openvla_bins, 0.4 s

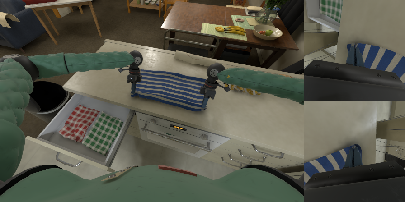R 313 28 750, -11 87 47, -22 44 -87, 3. L -121 -63 814, -12 87 47, 22 -44 87, 3. Base. Head 0 55. Camera 1579, 0 -57 -82

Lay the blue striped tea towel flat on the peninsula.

127 136 134 141 130 126 6 128 136 134 141 132 125 0 128 128 128 128 128
